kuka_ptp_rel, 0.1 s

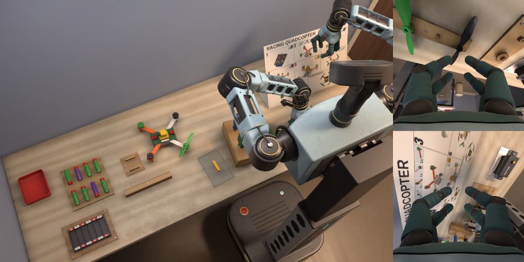R joints 92 67 -78 114 -84 102 32, 424 -278 269, 0 0 -100, -96 -27 0, 22, tips 19 -19 131, 19 19 131, -19 19 131, -19 -18 131. L joints 92 -2 -115 104 -75 54 30, 220 -104 75, -32 -13 -94, 38 -92 0, 22, tips 18 19 131, 19 -19 131, -19 -19 131, -19 19 131. Torso joints 724. Base. Camera -275 679 1477, 42 -23 -88, -44 -90 3

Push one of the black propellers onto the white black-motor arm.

R: GRIP(22.4)
L: PTP_REL {A1 -0.54, A2 -0.47, A3 -0.65, A4 -0.21, A5 -0.88, A6 -0.72, A7 -0.14}
L: GRIP(22.0)
